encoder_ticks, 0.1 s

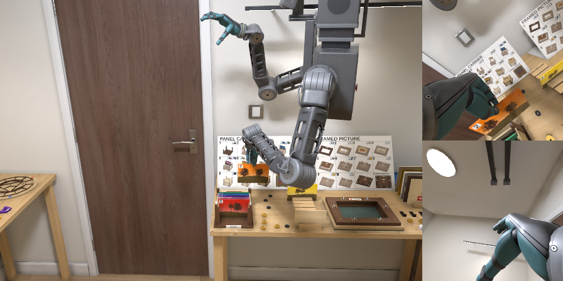R joints 61 7 -34 119 19 -56 50, 502 92 879, 53 77 -34, 48 6 88, 96, tips 15 -12 123, 21 106 124, 4 106 125, -13 107 122. L joints 2 32 -41 123 42 -65 -29, 328 30 259, 5 -4 -100, -24 97 -5, 0, tips 15 -38 125, 21 -54 126, 3 -53 126, -13 -51 121. Torso joints 699. Base. Camera -78 1636 992, 34 -87 -35, -94 -35 -3
2739,2127,1662,3404,2265,1408,2618,96,15,-12,123,21,106,124,4,106,125,-13,107,122,2072,2409,1584,3447,2522,1309,1720,0,15,-38,125,21,-54,126,3,-53,126,-13,-51,121,699,0,0,2048

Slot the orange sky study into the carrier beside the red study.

2741,2127,1663,3403,2266,1408,2618,96,15,-12,123,21,106,124,4,106,125,-13,107,122,2069,2486,1647,3437,2639,1339,1643,0,15,-45,123,21,-50,125,4,-50,125,-13,-51,121,699,0,0,2048
